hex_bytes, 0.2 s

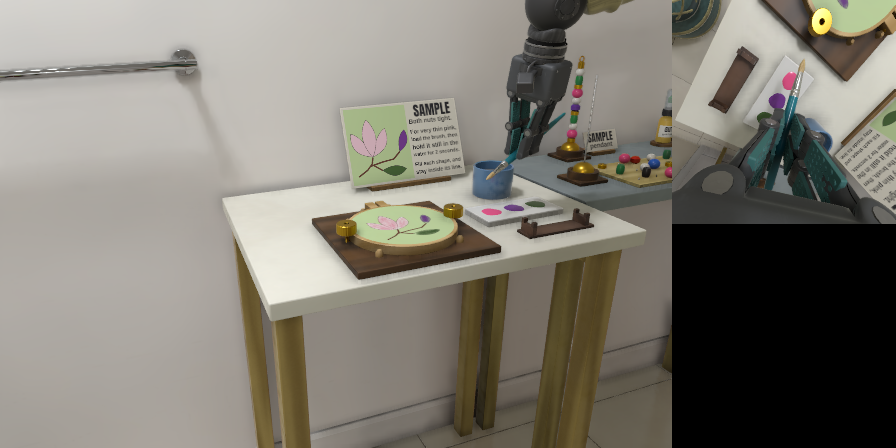R 317 222 902, -6 98 18, -61 -18 77, 11. Base. Camera 351, -1 37 93, 100 3 0

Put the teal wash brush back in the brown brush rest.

9186A08618919C89C8FF8800800800
